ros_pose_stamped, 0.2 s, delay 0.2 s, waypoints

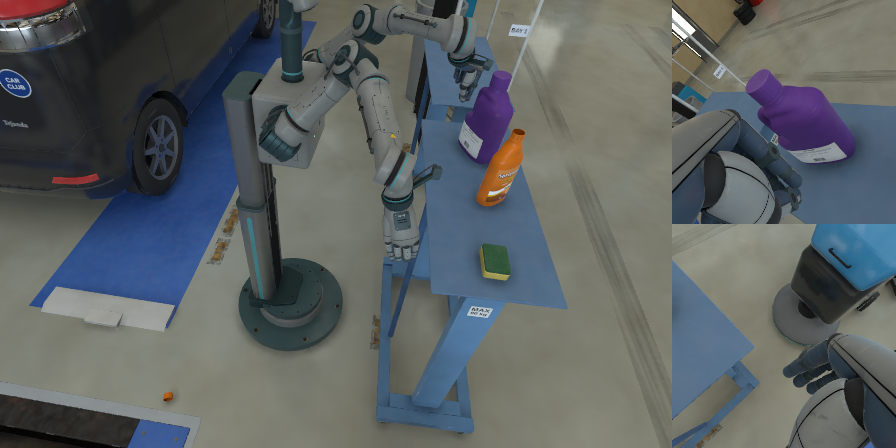R 445 -445 1145, 5 56 -83, 33 -79 -52, 87, tips 15 -4 122, 21 98 121, 4 99 123, -12 99 120, -28 98 100. L 551 -22 1290, 1 1 -100, -51 -86 -1, 0, tips 15 -44 122, 23 -54 121, 5 -51 123, -8 -30 71, -17 -31 63. Camera 373 -1104 1845, -10 68 -73, 98 19 4
right_pose: {position: {x: 0.4452, y: -0.4451, z: 1.1448}, orientation: {x: -0.943, y: -0.153, z: -0.070, w: 0.286}}
right_gripper: {position: 0.0871}
right_thumb: {thumb_x: 0.0148, thumb_y: -0.0036, thumb_z: 0.1218}
right_index: {index_x: 0.0212, index_y: 0.0982, index_z: 0.1207}
right_middle: {middle_x: 0.0043, middle_y: 0.0986, middle_z: 0.1230}
right_ring: {ring_x: -0.0124, ring_y: 0.0994, ring_z: 0.1195}
right_little: {little_x: -0.0278, little_y: 0.0978, little_z: 0.1005}
left_pose: {position: {x: 0.5511, y: -0.0222, z: 1.2896}, orientation: {x: -0.965, y: 0.262, z: -0.004, w: 0.004}}
left_gripper: {position: 0.0000}
left_thumb: {thumb_x: 0.0155, thumb_y: -0.0441, thumb_z: 0.1216}
left_index: {index_x: 0.0233, index_y: -0.0538, index_z: 0.1209}
left_middle: {middle_x: 0.0055, middle_y: -0.0512, middle_z: 0.1232}
left_ring: {ring_x: -0.0085, ring_y: -0.0297, ring_z: 0.0710}
left_little: {little_x: -0.0173, little_y: -0.0309, little_z: 0.0626}

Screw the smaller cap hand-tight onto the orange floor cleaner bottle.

right_pose: {position: {x: 0.4202, y: -0.4838, z: 1.1463}, orientation: {x: -0.951, y: -0.118, z: 0.003, w: 0.286}}
right_gripper: {position: 0.0863}
right_thumb: {thumb_x: 0.0150, thumb_y: -0.0035, thumb_z: 0.1216}
right_index: {index_x: 0.0212, index_y: 0.0984, index_z: 0.1202}
right_middle: {middle_x: 0.0043, middle_y: 0.0987, middle_z: 0.1227}
right_ring: {ring_x: -0.0124, ring_y: 0.0998, ring_z: 0.1195}
right_little: {little_x: -0.0282, little_y: 0.0984, little_z: 0.1003}
left_pose: {position: {x: 0.5511, y: -0.0220, z: 1.2898}, orientation: {x: -0.964, y: 0.267, z: -0.004, w: 0.004}}
left_thumb: {thumb_x: 0.0157, thumb_y: -0.0479, thumb_z: 0.1207}
left_index: {index_x: 0.0226, index_y: -0.0529, index_z: 0.1207}
left_middle: {middle_x: 0.0063, middle_y: -0.0489, middle_z: 0.1221}
left_ring: {ring_x: -0.0086, ring_y: -0.0295, ring_z: 0.0696}
left_little: {little_x: -0.0162, little_y: -0.0310, little_z: 0.0636}
